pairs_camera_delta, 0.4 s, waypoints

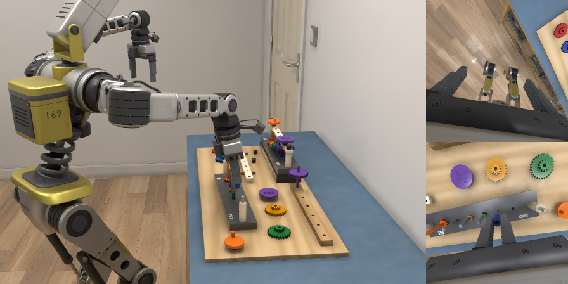R 65 97 1220, 19 92 35, 12 33 -94, 15. L -262 -245 1684, 1 94 33, 70 22 -67, 110. Base. Camera 610, -1 -94 -33

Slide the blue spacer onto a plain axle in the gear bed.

R: position x=+0 y=+36 z=+11 grip=-15 | L: position x=+0 y=+0 z=+0 | base forward=+0 left=+0 turn_left=+0.0
